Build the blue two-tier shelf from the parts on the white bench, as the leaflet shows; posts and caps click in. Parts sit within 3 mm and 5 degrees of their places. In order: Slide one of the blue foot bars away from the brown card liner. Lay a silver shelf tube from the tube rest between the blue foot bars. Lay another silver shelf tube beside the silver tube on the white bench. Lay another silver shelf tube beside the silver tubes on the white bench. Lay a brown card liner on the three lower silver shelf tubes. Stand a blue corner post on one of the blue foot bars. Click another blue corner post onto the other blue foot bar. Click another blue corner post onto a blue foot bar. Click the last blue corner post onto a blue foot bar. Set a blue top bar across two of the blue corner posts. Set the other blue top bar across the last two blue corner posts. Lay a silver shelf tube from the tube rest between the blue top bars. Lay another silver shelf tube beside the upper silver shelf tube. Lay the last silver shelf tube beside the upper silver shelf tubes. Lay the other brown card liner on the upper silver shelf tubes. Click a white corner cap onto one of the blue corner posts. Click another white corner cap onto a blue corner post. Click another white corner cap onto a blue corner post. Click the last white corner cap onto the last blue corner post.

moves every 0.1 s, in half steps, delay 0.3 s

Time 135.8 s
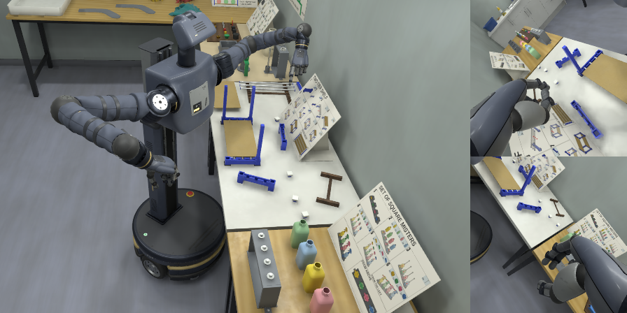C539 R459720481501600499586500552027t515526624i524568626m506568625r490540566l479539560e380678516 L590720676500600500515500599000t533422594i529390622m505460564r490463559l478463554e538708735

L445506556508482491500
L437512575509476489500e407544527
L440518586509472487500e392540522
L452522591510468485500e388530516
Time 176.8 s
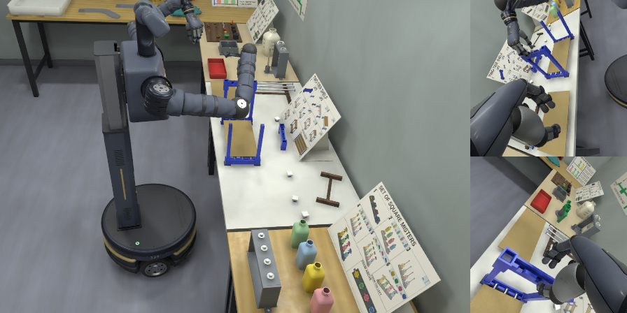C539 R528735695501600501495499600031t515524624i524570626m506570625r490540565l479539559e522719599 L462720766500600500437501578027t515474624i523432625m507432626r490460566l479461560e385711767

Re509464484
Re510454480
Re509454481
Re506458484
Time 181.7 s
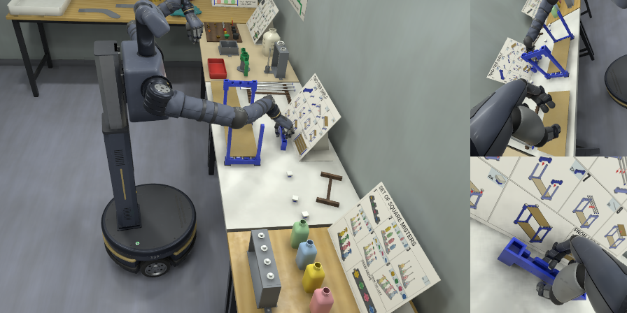C539 R587796661500600500600500497032t515523624i524570626m506570625r490540566l479539560e520728594 L462720766500600500437500578027t515474624i523432625m507432626r490460566l479461560e385711767

Ri500494500m500495500
Rt500504500i500494500m500495500
Rt500504500i500494500m500495500
Rt500504500i500494500m500495500
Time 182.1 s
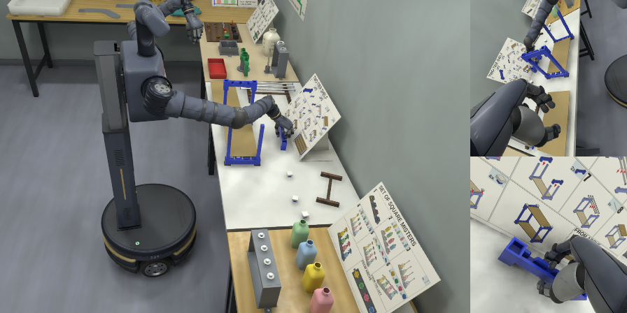C539 R587796661500600500600500497025t515526624i524566626m506567625r490540566l479539560e520729594 L462720766500600500437501578027t515474624i523432625m507432626r490460566l479461560e385711767

Rt500499500i499499499m500495500
Rt500505499i499496499m500498499
Rt501512497i499494498m499496498r500501498l500501498
Rt502519494i499491497m499494496r500500497l501500497
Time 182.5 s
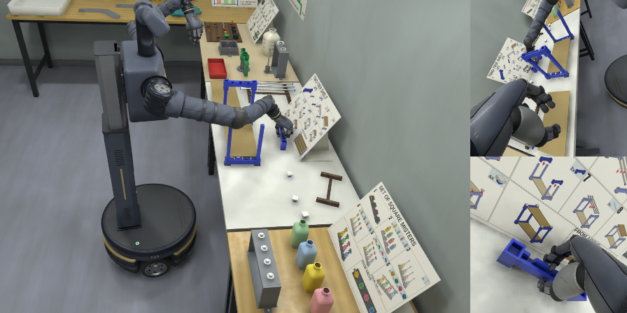C539 R587796661500600500600500497017t515529625i524561626m507561626r490540566l479539560e520728594 L462720766500600500437501578027t515474624i523432625m507432626r490460566l479461560e385711767

R498498499t502519494r500500497l501500497
R498484499t502519494i498490497m500492497r500500497l501500497
R500466500r500500497
R502450501r500500497l500500498
R500442500r500500497l500500498e509468487
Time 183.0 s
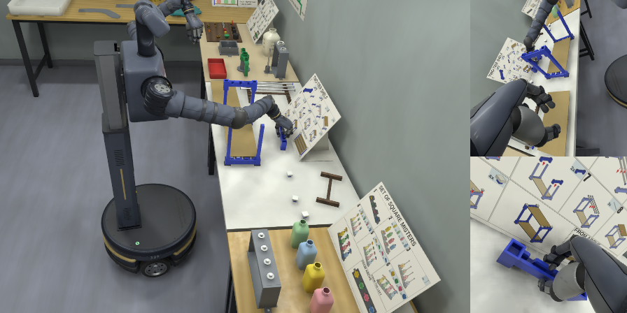C539 R587796661500600500600500497015t515530624i524560626m506561625r490540563l479539557e521729594 L462720766500600500437501578027t515474624i523432625m507432626r490460566l479461560e385711767

R498450499e509470489
R500466500m499492496r500501498l500501498
R500484500
hold
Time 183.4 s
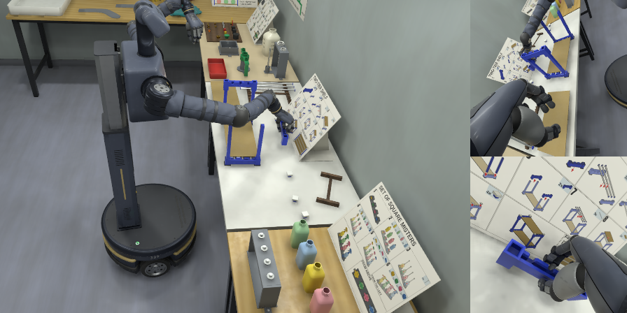C539 R587786661500600500600500498015t515530624i524560626m507560626r490540559l479539554e522724592 L462720766500600500437501578027t515474624i523432625m507432626r490460566l479461560e385711767

Rr499501499l500501499
hold
R500496500500498500500
R497476497500492500500r500501499l500501499
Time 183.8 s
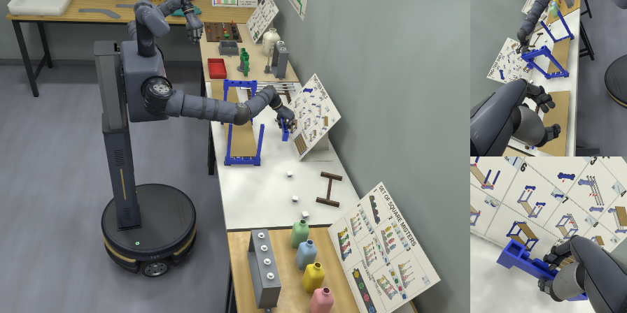C539 R587782661500600500600500497015t515530624i524560626m506560625r490541557l478541552e523721591 L462720766500600500437501578027t515474624i523432625m507432626r490460566l479461560e385711767

R494454495500486500500
R485432484500476500500
R474420475503468500500
R468422467503464500500e503462420
R464430463502462501500e498462421
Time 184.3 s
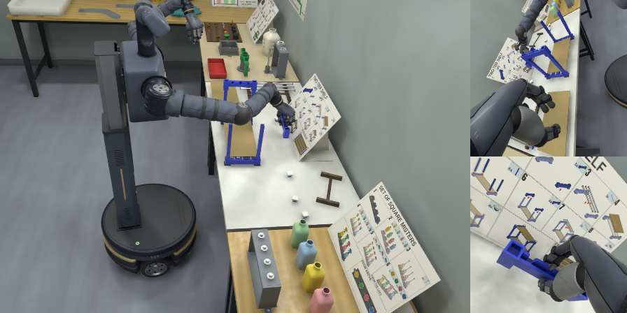C539 R586775660500600500600500506015t515530624i524560626m506560625r490542556l478542551e524719588 L462720766500600500437501578027t515474624i523432625m507432626r490460566l479461560e385711767

R461440460502462501500
R459446462502462501500
R459450462502462501500
R459452462502462501500
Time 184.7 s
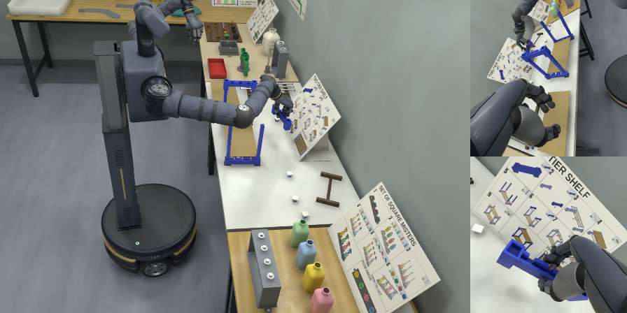C539 R579759653500600501595499532015t515530624i524560626m506560625r490542556l478542551e524711571 L462720766500600500437501578027t515474624i523432625m507432626r490460566l479461560e385711767

R459456459502462501500
R459458459502462501500
R458458460502464501500
R458460460502464501500
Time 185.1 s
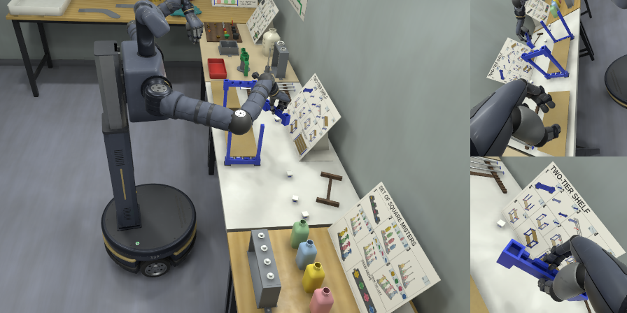C539 R570748644500600502581499558015t515530624i524560626m506560625r490542556l478542551e521707556 L462720766500600500437501578027t515474624i523432625m507432626r490460566l479461560e385711767

R459460459500462500500e476486452
R458462457500462500500e476488458
R455464458500462503500e475492459
R453466456500462503500
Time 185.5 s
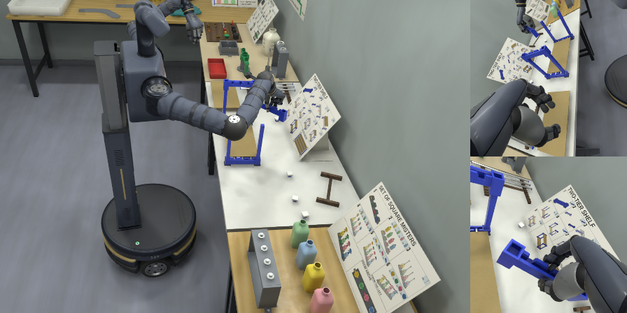C539 R560739635499600503562498578015t515530624i524560626m506560625r490542556l478542551e516705543 L462720766500600500437501578027t515474624i523432625m507432626r490460566l479461560e385711767

R453466453502462501500
R449468449502462501500
R446472447500462503500
R443482444500464503500
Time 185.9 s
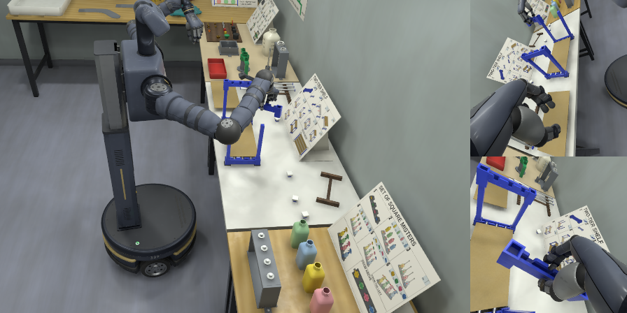C539 R552732627499600503541498591015t515530624i524560626m506560625r490542556l478542551e510703534 L462720766500600500437500578027t515474624i523432625m507432626r490460566l479461560e385710767

R449506449502468501500
R458530460502472501500
R476540476500478503500
R491538489500486503500
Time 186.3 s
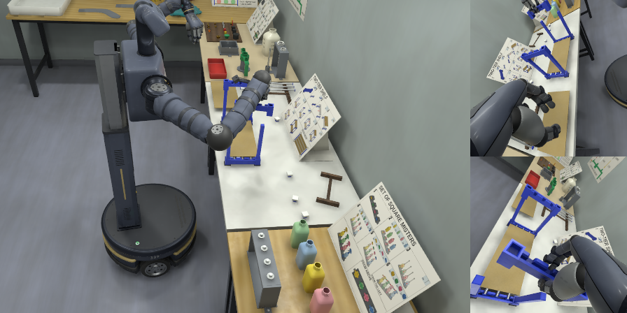C539 R538726614498600503511497599015t515530624i524560626m506560625r490542556l478542551e503703525 L462720766500600500437501578027t515474624i523432625m507432626r490460566l479461560e385710767

R497524497499492502500
hold
hold
hold
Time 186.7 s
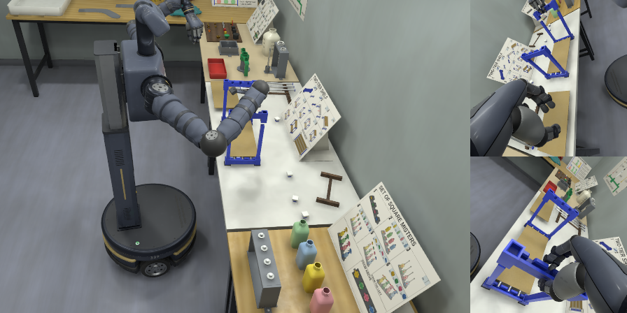C539 R534734610497600503496497600015t515530624i524560626m506560625r490542556l478542551e498707520 L462720766500600500437500578027t515474624i523432625m507432626r490460566l479461560e385710767

R500512500
R500524500499502502500t501518495i498489496r500501499
R500530500
R500528500
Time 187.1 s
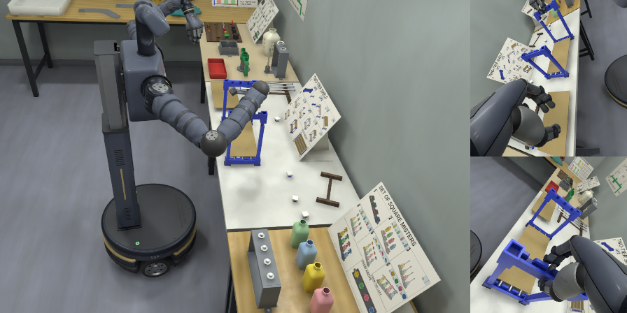C539 R534735610497600503495497600015t515530624i524560626m506560625r490542556l478542551e498707520 L462720766500600500437500578027t515474624i523432625m507432626r490460566l479461560e385710767

R500526500
R498522499
R498512499
R500504500
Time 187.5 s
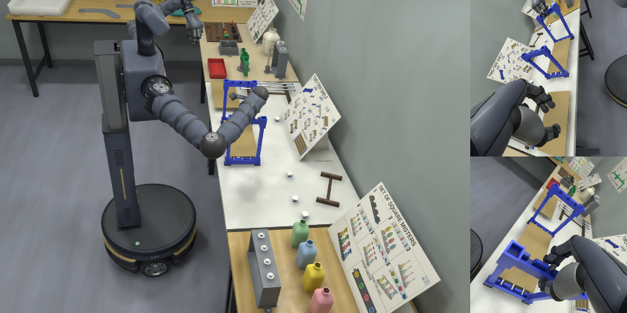C539 R534741610496600502496498600015t514530625i524559626m506560625r490543555l478542551e498709520 L462720766500600500437500578027t515474624i523432625m507432626r490460566l479461560e385710767

hold
hold
Rt502514496i498492497m500495498
Rt501505499i499497499m500498499
Rt500499500i500501500m500501500
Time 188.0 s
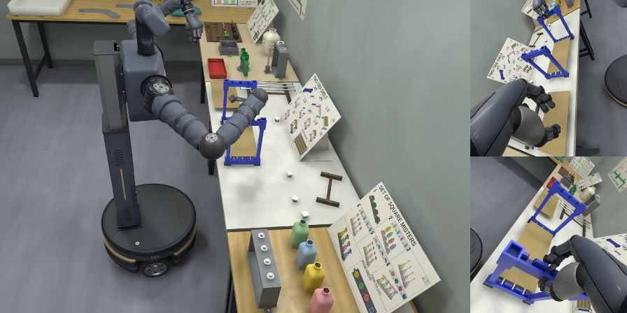C539 R534743610496600502496498600015t514530625i524559626m506560625r490543555l478542551e497710520 L462720766500600500437501578027t515474624i523432625m507432626r490460566l479461560e385710767

Rt500498500i500502500m500502500
Rt500497500i500503500m500503500
Rt500496500i500504500m500504500
Rt500494500i500509500m500507500r500498504l500498504
Rt501497500r500499503l500499503
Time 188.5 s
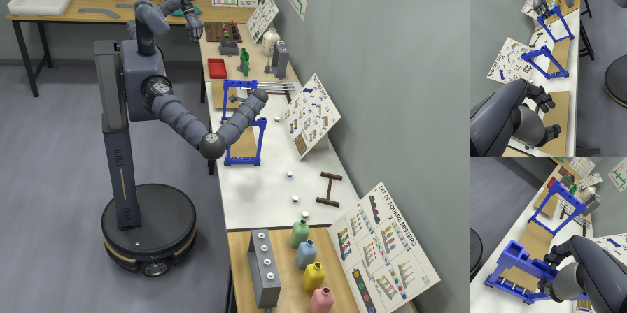C539 R534743610496600502496498600019t514527625i524561626m506562625r490543555l478542551e497710520 L462720766500600500437501578027t515474624i523432625m507432626r490460566l479461560e385710767

Rr500498507l501498506
Rr500499504l500500503
R500496500t500501499l500500503
R500480500i500499499r500500502l500500502e501486498
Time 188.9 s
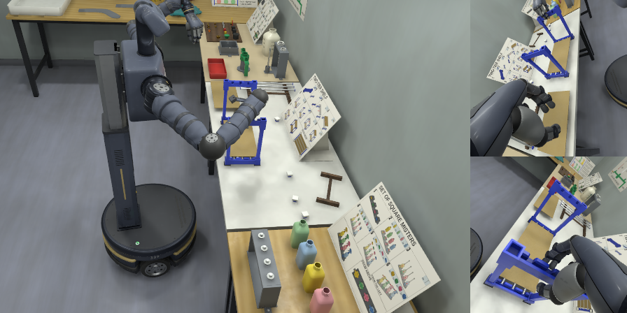C539 R534744610496600502496498600032t515523625i524570626m506569625r490542559l478541554e497710520 L462720766500600500437500578027t515474624i523432625m507432626r490460566l479461560e385710767

R500462500t500501500r500500502
R503442503503502500500r500500502
R509432508503506500500t500499500i500501500r500500502l501499502
R525446520506512500500t500504499i500498500m500498499l501499501
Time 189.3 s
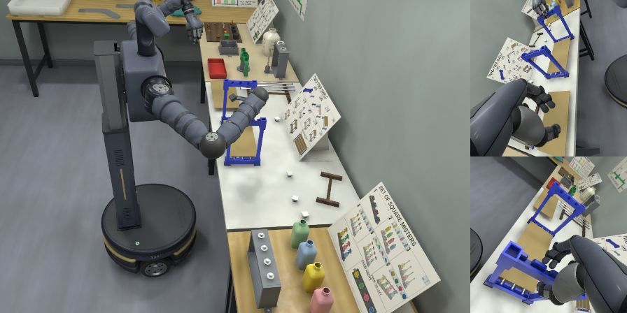C539 R534741610496600502496498600031t515524624i524570625m506569625r490541563l478540558e497709520 L462720766500600500437500578027t515474624i523432625m507432626r490460566l479461560e385711767

R541468536508516499500t500502500m500498500
R558494549508520499500t500504500i500499500
R570514559510524498500t500501501i500498501m500498501
R572528561508528497500t500502500i500499500m500499500e534508540
